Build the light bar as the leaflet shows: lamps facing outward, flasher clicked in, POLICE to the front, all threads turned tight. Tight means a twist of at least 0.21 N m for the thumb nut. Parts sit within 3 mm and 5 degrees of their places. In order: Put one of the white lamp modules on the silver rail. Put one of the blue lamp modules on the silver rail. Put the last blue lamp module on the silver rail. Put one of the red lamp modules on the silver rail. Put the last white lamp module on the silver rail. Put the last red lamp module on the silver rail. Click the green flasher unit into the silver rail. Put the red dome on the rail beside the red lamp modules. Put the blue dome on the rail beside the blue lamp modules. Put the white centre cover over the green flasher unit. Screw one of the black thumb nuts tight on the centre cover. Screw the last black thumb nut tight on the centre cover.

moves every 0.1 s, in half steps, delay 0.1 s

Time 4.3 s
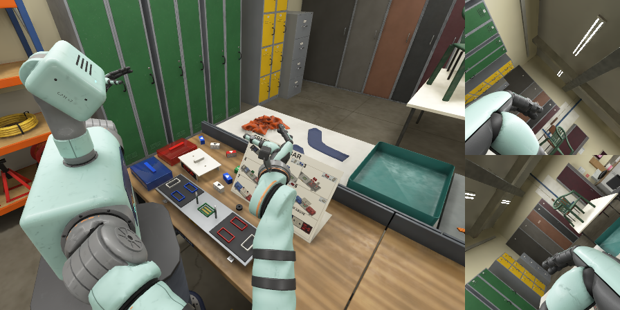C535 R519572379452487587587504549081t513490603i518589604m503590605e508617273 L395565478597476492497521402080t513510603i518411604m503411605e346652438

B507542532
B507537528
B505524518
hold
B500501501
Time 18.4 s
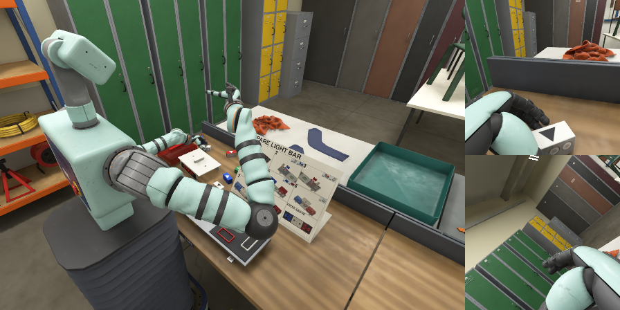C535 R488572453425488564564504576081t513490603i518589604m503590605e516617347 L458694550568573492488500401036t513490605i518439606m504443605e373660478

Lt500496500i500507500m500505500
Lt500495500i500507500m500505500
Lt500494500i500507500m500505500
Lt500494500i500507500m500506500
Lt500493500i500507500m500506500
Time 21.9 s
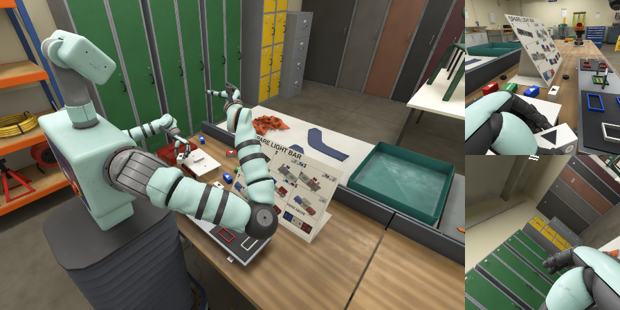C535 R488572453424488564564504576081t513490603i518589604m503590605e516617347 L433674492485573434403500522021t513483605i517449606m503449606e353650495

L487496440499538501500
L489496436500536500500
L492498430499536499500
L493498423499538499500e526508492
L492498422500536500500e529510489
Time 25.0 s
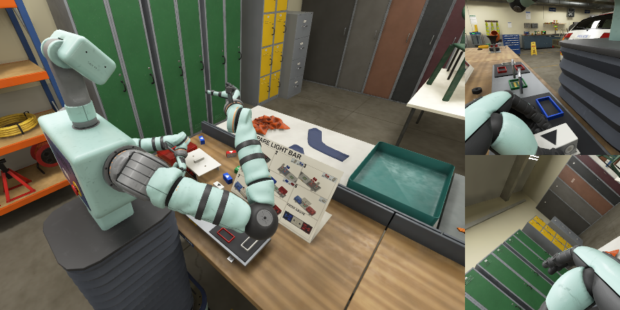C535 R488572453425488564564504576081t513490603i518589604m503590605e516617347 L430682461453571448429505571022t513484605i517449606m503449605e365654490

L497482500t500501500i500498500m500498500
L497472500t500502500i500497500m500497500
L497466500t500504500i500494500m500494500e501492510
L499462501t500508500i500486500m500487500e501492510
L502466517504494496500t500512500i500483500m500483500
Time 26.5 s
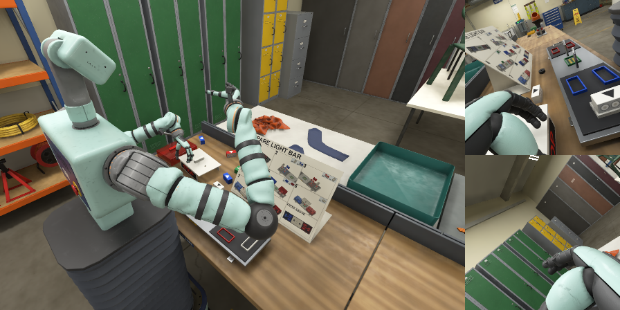C535 R488572453425488564564504576081t513490603i518589604m503590605e516617347 L438676496490595469408503540053t512494605i517428605m503428606e357652493

L512508571530476491500e509512486
L514506570528476492500
L514508570530476494500
L515508571531476495500
L515508571531476495500
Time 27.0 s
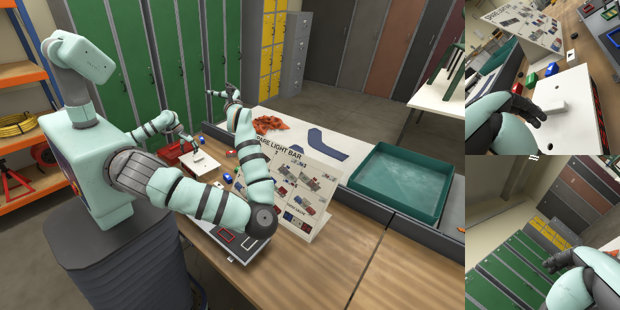C535 R488572453425488564564504576081t513490603i518589604m503590605e516617347 L442679517501600494402502519053t512494605i517428605m503428606e359654491

L517508570531476498500
L517508570531474498500
L517508570530474499500e527504494
L517508570531476501500
L518508568531476504500
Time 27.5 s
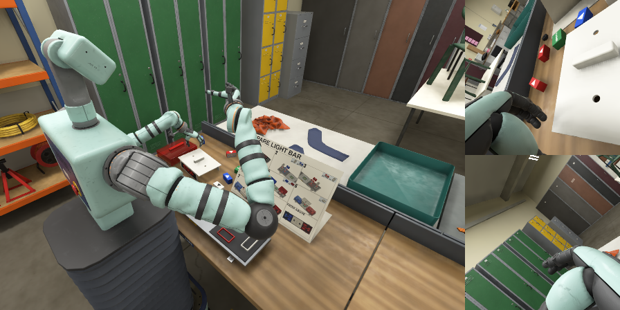C535 R488572453425488564564504576081t513490603i518589604m503590605e516617347 L447681538500598522400501496053t512494605i517428605m503428606e365654490

L517508570532476505500
L518510571531476506500
L518510568530476505500
L515508560525480506500
L514506550522484506500
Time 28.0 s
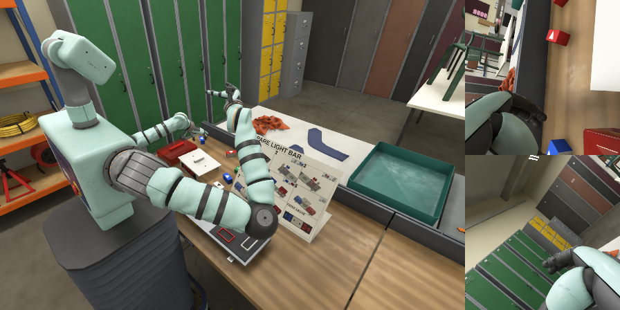C535 R488572453425488564564504576081t513490603i518589604m503590605e516617347 L451684558488588546404500474053t512494605i517428605m503428606e375650492

L512504536517488506500
L507500521511492503500
L501498510
L499498501503498500500
hold
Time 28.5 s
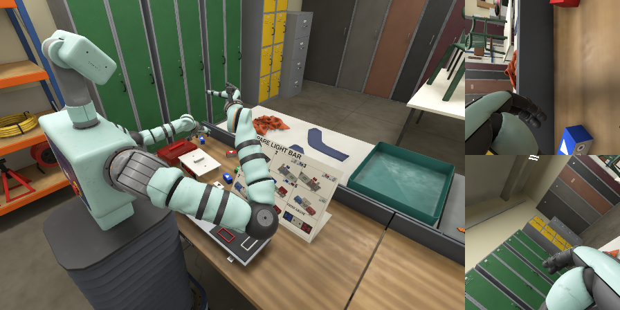C535 R488572453425488564564504576081t513490603i518589604m503590605e516617347 L453685566480582554406500466053t512494605i517428605m503428606e380648493

hold
L496510510t500498500i500503501m500503500
L490524521t500496500i500505501m500505500
L488530525i500505500m500505500
L488530522t500496500i501504500m500506500
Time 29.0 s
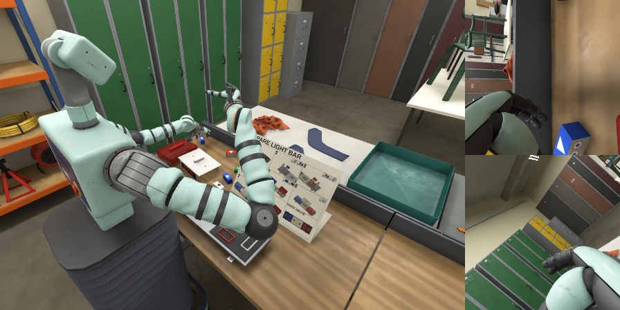C535 R488572453425488564564504576081t513490603i518589604m503590605e516617347 L452690570480582554406500465046t512491605i517432606m503432606e381646495

L491526514t500496500i501505500m500506500
L494516508t500496500i500505500m500506500
L497506503t500496500i500506500m500506500
Lt500496500i500506500m500506500
Lt500495500i500506500m500506500
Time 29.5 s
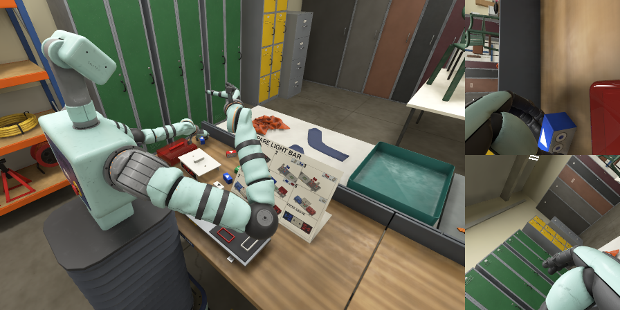C535 R488572453425488564564504576081t513490603i518589604m503590605e516617347 L451695572480582554406500466034t513486605i518439606m503440606e382645495

Lt500495500i500507500m500506500
Lt500495500i500507500m500506500
Lt500495500i500507500m500506500
Lt500498499i500503499m500502499
Lt501492498i500504498m500502498
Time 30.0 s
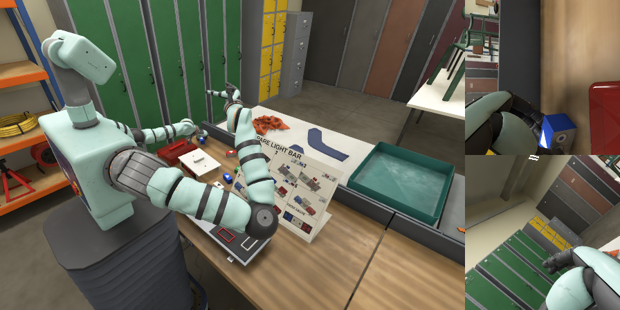C535 R488572453425488564564504576081t513490603i518589604m503590605e516617347 L451694572480582554406500466023t513483605i518447606m503447606e382645495

Lt501487497i499506497m501503498
Lt501485496i499508497m501504498
L497492497t501486497
L497474497m500505498
L496452493
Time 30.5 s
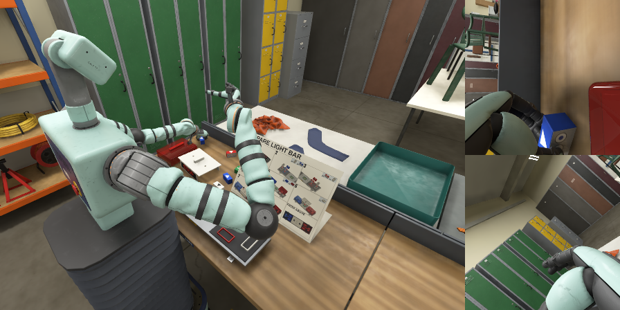C535 R488572453424488564564504576081t513490603i518589604m503590605e516617347 L451694572480582554406500466021t513481604i517447605m504447605e381645495

L487434471500496500500
L474428447500494500500
L464438427500490500500
L457454414500488500500
L453466407500486500500
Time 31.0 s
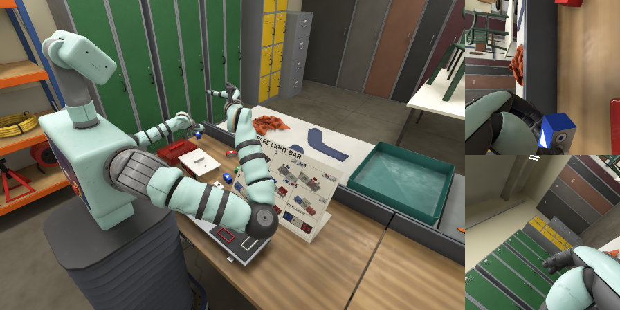C535 R488571453424488564564504576081t513490603i518589604m503590605e516617347 L445678559478582553408500461021t513481604i517447605m503447605e372655487

L453474404499484501500
L453480404499486501500
L453484407500486500500e475532433
L458488415500486500500e472522450
L465492428499488501500e474514467
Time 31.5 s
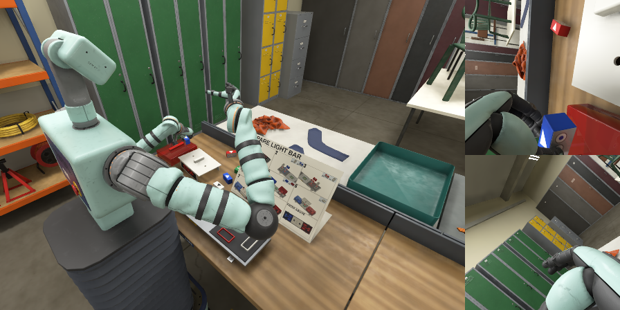C535 R488571453424488564564504576081t513490603i518589604m503590605e516617347 L432672534472582550414501449021t513481604i517447605m503447605e364665469

L473494448499492501500e478508482
L482496467e488506487
L492498483499498501500e496504490
L496498493
L499496499500498500500
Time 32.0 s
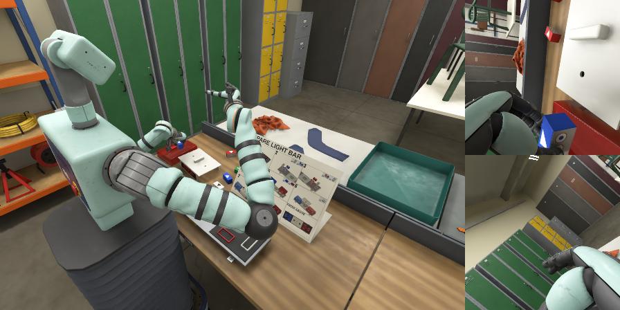C535 R488572453424488564564504576081t513490603i518589604m503590605e516617347 L427671524469582548416500445021t513481604i517447605m503447605e360667466

L499498499
hold
hold
B497494500
B491482500
